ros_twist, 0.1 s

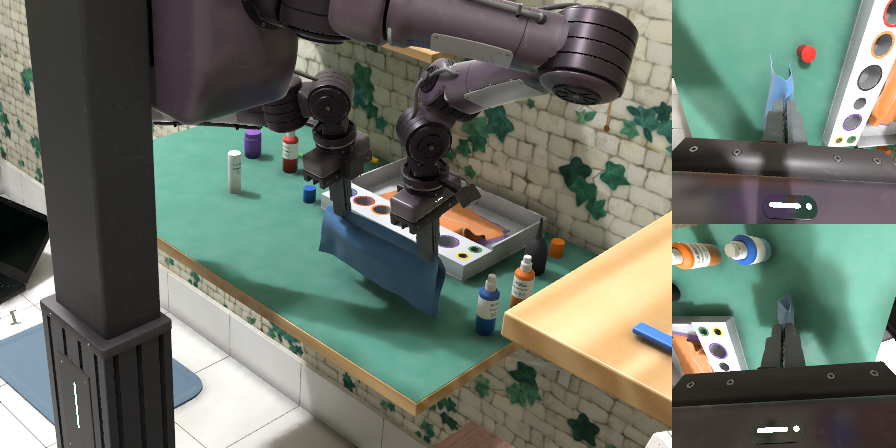R 322 -223 131, 20 0 -98, -98 1 -20, 2. L 325 -34 130, 19 0 -98, 98 -1 19, 2. Base. Camera -694 -990 852, 64 61 -48, 71 -71 5

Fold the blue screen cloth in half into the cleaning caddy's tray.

right_twist: {linear: {x: 0.034, y: 0.034, z: 0.103}, angular: {x: -0.03, y: -0.34, z: 0.00}}
right_gripper: {position: 0.000}
left_twist: {linear: {x: 0.036, y: 0.024, z: 0.105}, angular: {x: 0.01, y: -0.36, z: 0.00}}
left_gripper: {position: 0.000}
cmd_vel: {linear: {x: 0.000, y: 0.000}, angular: {z: 0.00}}
